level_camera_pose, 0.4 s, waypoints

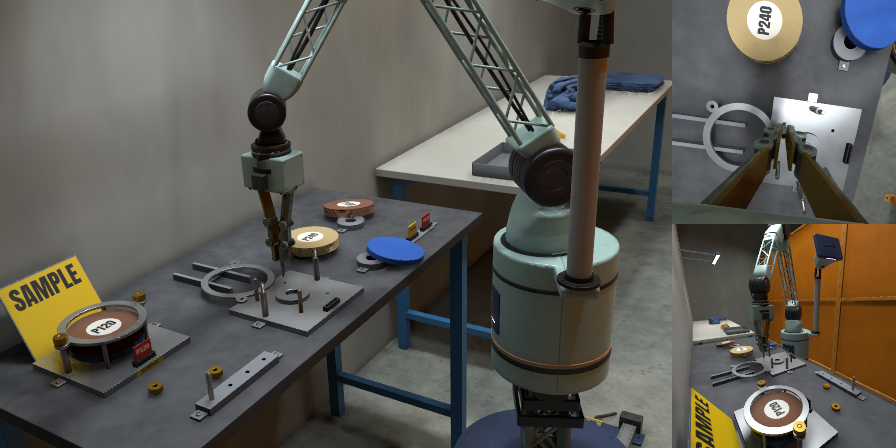R -171 671 1565, 0 100 0, 84 0 -54, 9. Base. Camera 1619, -2 36 93, 100 6 0
R457668641500600500584500446009 B500500500

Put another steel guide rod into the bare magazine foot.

R457673641500600500584500446001
